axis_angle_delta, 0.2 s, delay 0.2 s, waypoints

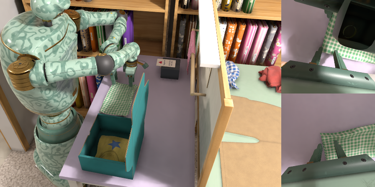R 439 157 40, 0 -6 -100, 1 -100 6, 39. L 336 162 39, 9 -4 -100, 1 -100 4, 37. Base. Camera 675 -936 944, -12 74 -66, 99 17 0

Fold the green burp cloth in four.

right position: -0.1 0.5 -0.4; rotation: 0.70 -0.56 0.44 0.1
left position: 0.0 -0.1 -0.2
base: 0.0 0.0 0.0
